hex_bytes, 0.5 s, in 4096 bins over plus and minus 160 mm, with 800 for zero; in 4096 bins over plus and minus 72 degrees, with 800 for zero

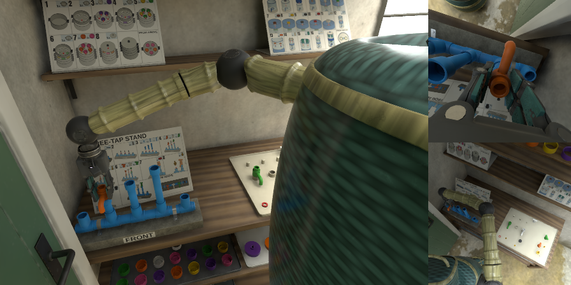R -396 524 625, 0 100 -2, -97 0 -23, 33. Base. Camera 722, -2 48 88, 100 4 0

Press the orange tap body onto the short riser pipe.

8037FD8727F98007F3FFF800800800
